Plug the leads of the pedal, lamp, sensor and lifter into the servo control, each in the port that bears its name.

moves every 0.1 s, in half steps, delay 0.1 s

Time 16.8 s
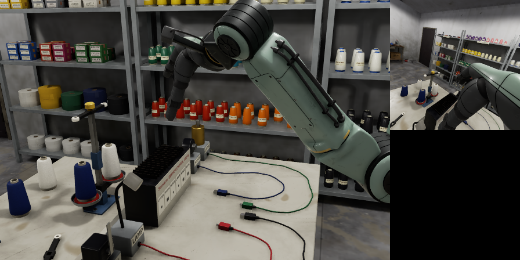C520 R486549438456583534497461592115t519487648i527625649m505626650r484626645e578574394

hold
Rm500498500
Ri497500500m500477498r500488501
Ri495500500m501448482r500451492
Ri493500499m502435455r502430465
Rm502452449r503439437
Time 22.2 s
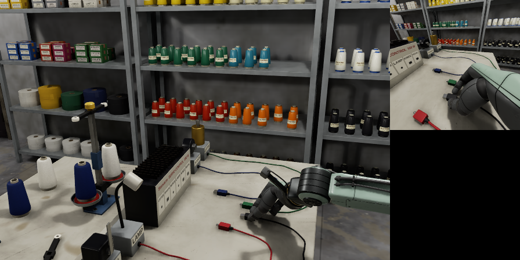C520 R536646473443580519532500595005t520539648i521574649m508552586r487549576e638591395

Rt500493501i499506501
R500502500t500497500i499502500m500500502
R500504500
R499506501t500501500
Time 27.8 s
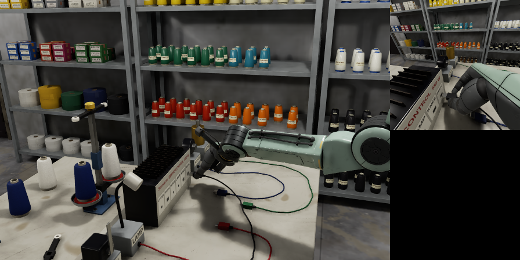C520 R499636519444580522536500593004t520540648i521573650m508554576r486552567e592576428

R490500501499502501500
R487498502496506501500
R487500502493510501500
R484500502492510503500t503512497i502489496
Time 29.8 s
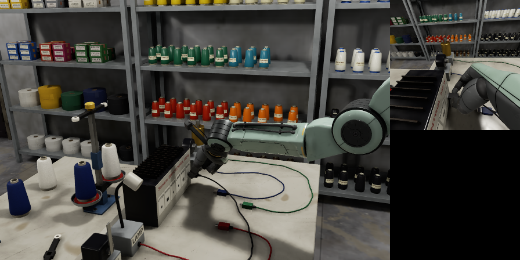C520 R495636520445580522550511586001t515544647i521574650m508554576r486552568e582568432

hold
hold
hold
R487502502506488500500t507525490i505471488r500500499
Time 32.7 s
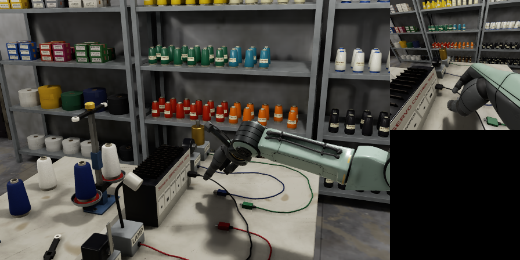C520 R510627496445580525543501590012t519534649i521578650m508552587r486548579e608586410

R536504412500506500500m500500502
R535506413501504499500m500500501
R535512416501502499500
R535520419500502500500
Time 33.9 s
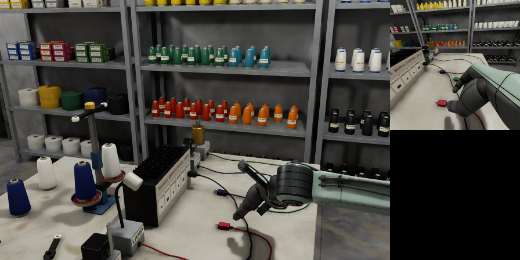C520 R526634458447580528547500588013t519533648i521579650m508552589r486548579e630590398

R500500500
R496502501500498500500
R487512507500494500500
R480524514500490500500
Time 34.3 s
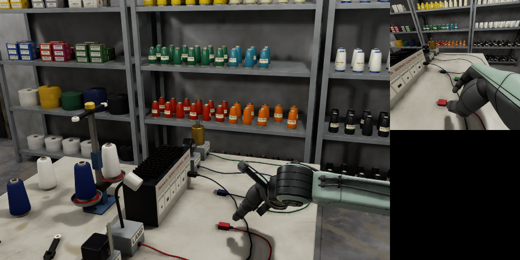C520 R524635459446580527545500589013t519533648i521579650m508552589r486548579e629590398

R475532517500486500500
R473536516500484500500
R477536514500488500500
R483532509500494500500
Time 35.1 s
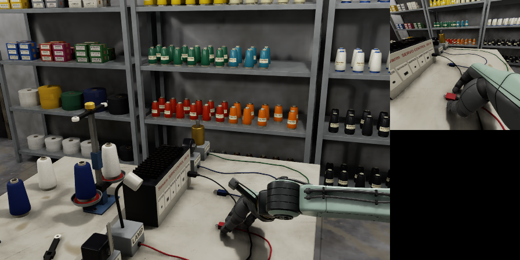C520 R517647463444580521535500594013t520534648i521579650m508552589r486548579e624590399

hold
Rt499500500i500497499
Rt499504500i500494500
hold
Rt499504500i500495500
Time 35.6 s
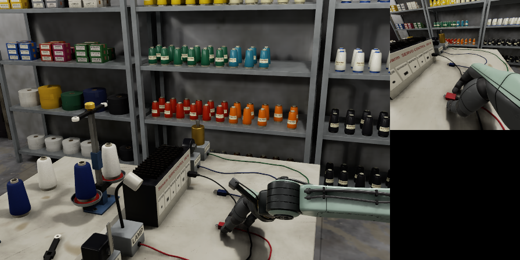C520 R517647463444580521535500594009t521536649i521575651m508552589r486548579e625590399

Rt499504500i501494500
Rt499504500i501494500
Rt499502499i500497499
Rt500508498i501492497m500500498r500500498
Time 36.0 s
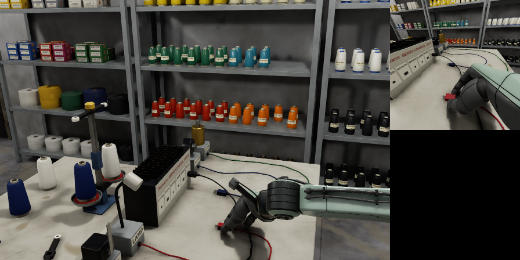C520 R518646463444580521535500594005t520537649i521571651m508552589r486548579e625590399

Rt500515495i502486494m500500496r500500496
Rt500514496i502488496
Rt500512497i502490497m500500496r500500496
Rt500507498i501494498m500500496r500500497
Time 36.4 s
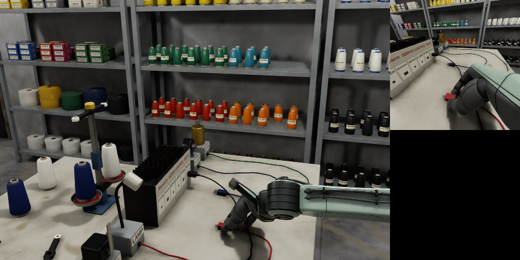C520 R517647463444580521535500594004t521538648i522570650m508552585r486548575e624590399

Rm500500496r500500497
Rm500500496r500501497
Rm500500496r500501497
R500498500t500508498i501492498r500501497
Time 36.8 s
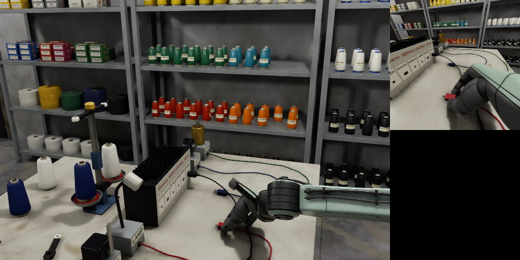C520 R517647463444580521535500594005t521538648i521571650m508553580r486549571e624590399

R497484500t500509497i501491497m500500497r500501497
R493466504t500510497i501490497m500501497
R486444514r500501498
R479430530t501510498m500501498r500502499
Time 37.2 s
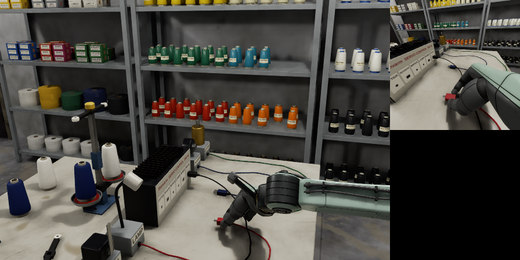C520 R516639464444580521535500594005t520538648i521570650m508553577r486550568e624590400

R474442555500504500500
R471462578500510500500
R470476591500510500500t502511497i502489497
R470486594500510500500t501513496i502487496
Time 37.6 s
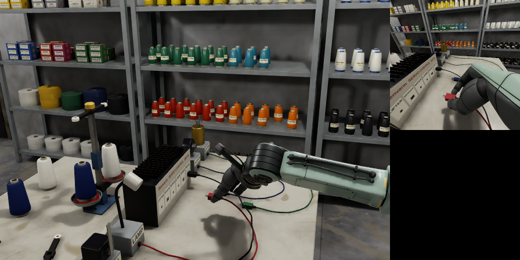C520 R510630480445580523539500592005t520538648i521570650m508554576r486552567e612588405

R465502587500508500500t502516495i503484494
R458516574500506500500t502518494i503482493
R454528550t502520494i503480493
R451534527501502501500t502522493i503479492
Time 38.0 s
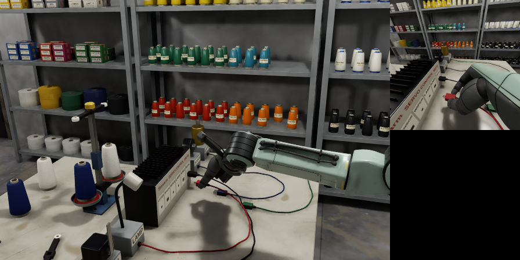C520 R501633496446580525543501590004t520539648i521570650m508554576r486552567e598582415

R459526513
R469512506i504478491
R483502503
R494500500t502516495i503484494
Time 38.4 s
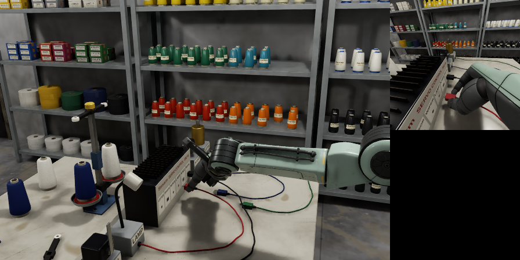C520 R494636499446580526544500590004t520539648i521570650m508554576r486552567e591578418

Rt501509498i501491497r500500499
hold
hold
R496500501
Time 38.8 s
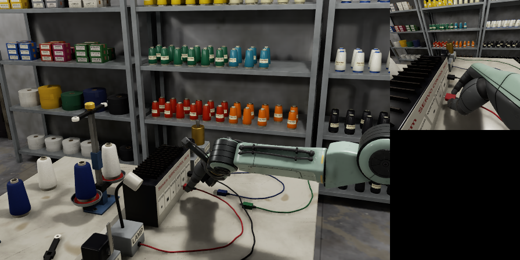C520 R494636499445580526544500590005t520538649i521570650m508554576r486552567e591578418

R492498503
R490498504
R492500503
R492498503500502500500
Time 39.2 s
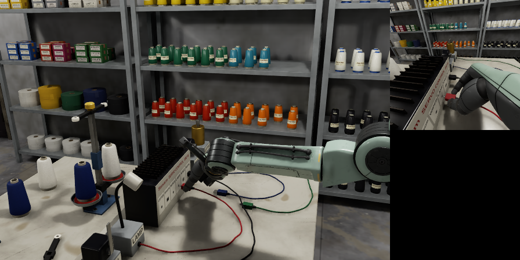C520 R492636500445580526544500590005t520538649i521570650m508554576r486552567e589577419

R490500501497504500500
R490500501494508503500t503511497i502489497r500500501
R487500502493510504500t503513496i502487496
R487500502t504516495i503484495
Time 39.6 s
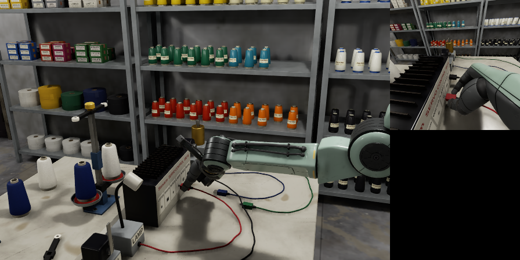C520 R491636500446580527549504587004t519539648i521571650m508554576r486552567e585575420

R489500503499502501500t504517494i503482493
Rt505519494i504479492
R492500503500500500500t505520493i504477491
hold
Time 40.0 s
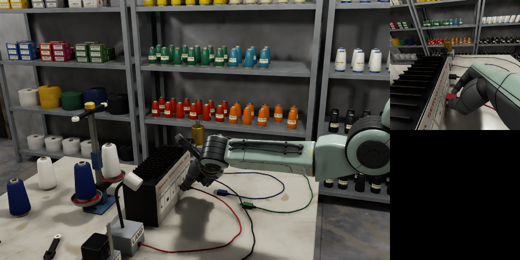C520 R491636500446580527550505587003t519540648i522571650m508554576r486552567e585574420

hold
R486502503499502501500t506520493
R482502504497506503500t507527489i506471487
R479500504496506504500t507529489i506469486
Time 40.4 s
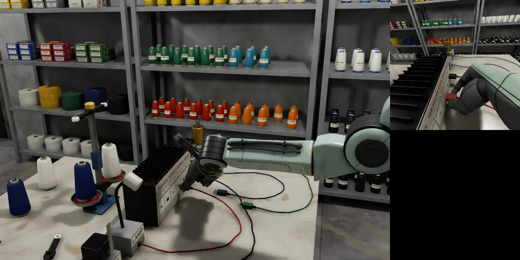C520 R490636500446580527552506585003t519540648i521571650m508554576r486552567e583573421

R477502506494506503500
Rt504529488i506468485
hold
hold
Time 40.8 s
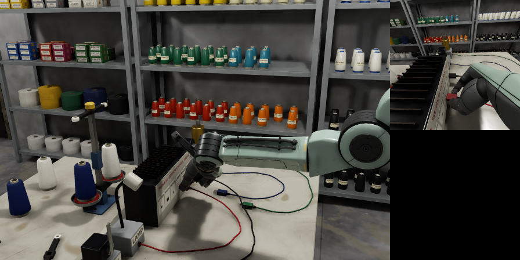C520 R489636500447580527554508583002t516542647i522571650m508554576r486552567e581572422

R479502504497502503500
R476502504496506504500
hold
R476500502
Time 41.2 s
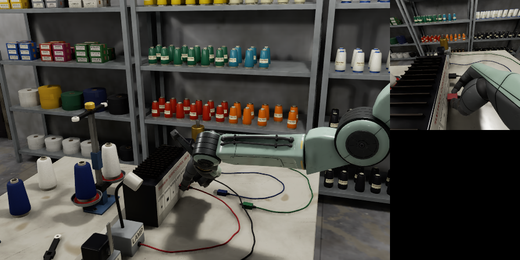C520 R489636500447580527557511581000t514544646i522573651m508554576r486552567e579570422

hold
hold
R477500500
R476500499
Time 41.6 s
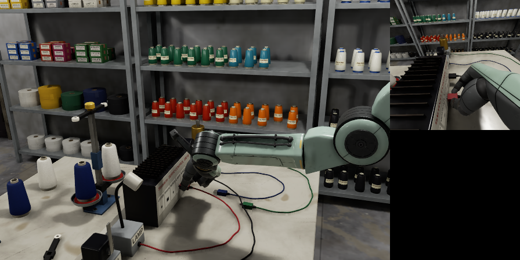C520 R489636500447580527558511581000t514544646i522573651m508554576r486552567e579570422

R473502499497500503500
R472502500496502504500
R475502500497502503500
hold
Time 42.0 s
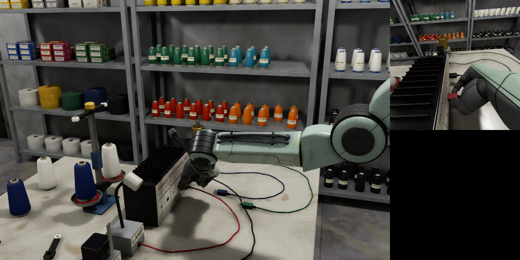C520 R488636500447580527560513579000t514544646i522573651m508554576r486552567e577568423

hold
R486502500507486499500t508522492i505468487
R494502500513478496500t507515496i504475491
R499502499514478497500t506510498i503481494
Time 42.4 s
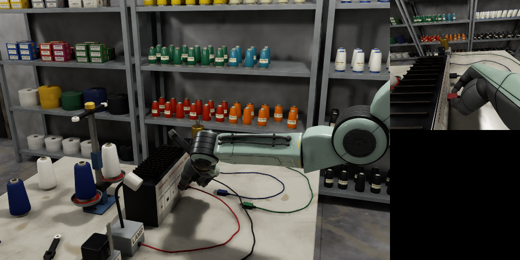C520 R488636500447581527554507584001t516543647i522573651m508554576r486552567e580571422

R500500500511480497500t503508498i501484495
R499500499507488499500t502506499i501487496
Rt501504499i501489497
Rt500503499i501491497
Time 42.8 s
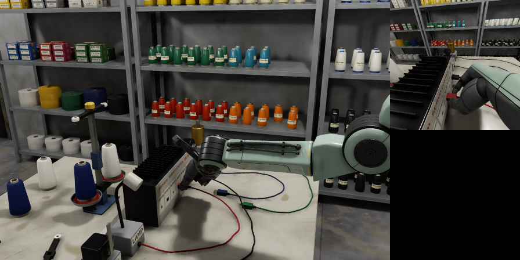C520 R489636500446580527547502588003t518541648i521573651m508554576r486552567e584574420

R496500499500498500500i501492498m500500501
Rt499502499r500499501
Ri501493498m500500502r500499502
R500500500t500502500m500499503
Rr500499502
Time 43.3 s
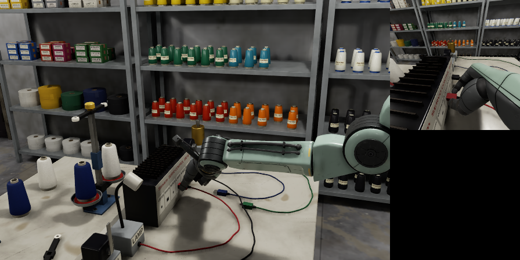C520 R489636500446580527546502589004t518540647i521573651m508554577r486551569e584574420

Rm500500502r500499502
Rm500500502
R500500500
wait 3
Rt500502499
R499500499t500501500i501497500
Rt500501500i500501500
R497500497t500499500
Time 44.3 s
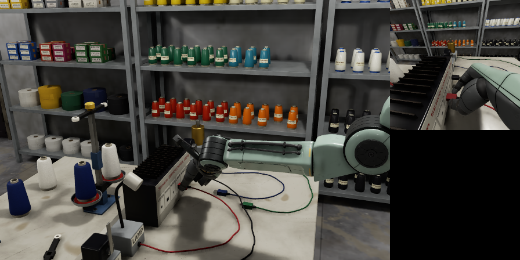C520 R489636500446580526546502589004t518540648i521574651m508553580r486550571e584574420

hold
Rt500498500i500500499
Rt500497500i500501499
R500500500t500499500
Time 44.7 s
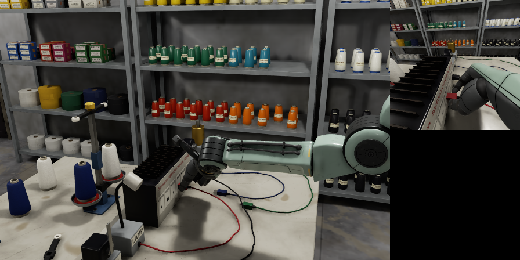C520 R488636500446580526546502589007t517539648i521576650m508553581r486550571e584574420

hold
hold
hold
R507492499
R516478496
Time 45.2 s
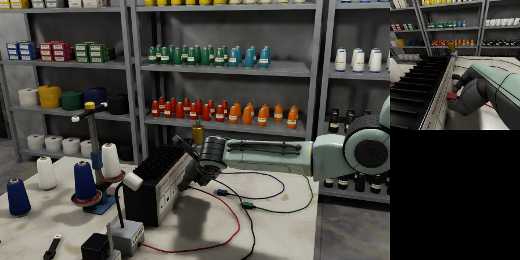C520 R488636500446580526546502589008t517538648i521577650m508553581r486550571e585574420

R532468493500504500500
R554462494500508500500t501498500i499501500m500499504r500499504
R571470499501514499500t501496500i499503500m500499506r500499506
R582486505501520499500m500500506r500499506
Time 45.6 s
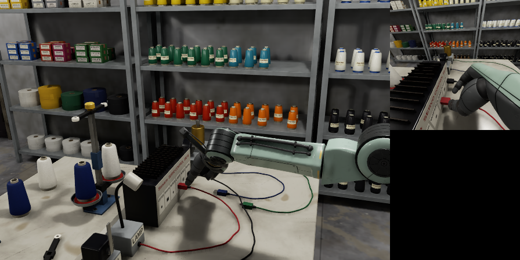C520 R498628499447580529550502587009t518537648i521577650m508552582r486549573e594580416

R586502509501524499500t501497501m500501505r500499505
R585512511503522500500m500500503
R574520511501516499500m500500502
R559526508i500499500
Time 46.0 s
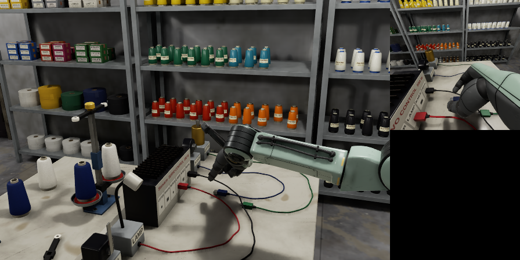C520 R516629501453580538563501578014t519533649i520580650m508552588r486548579e604584413

R544522507501502499500
R531518505m499500501
R516510501
R506506500
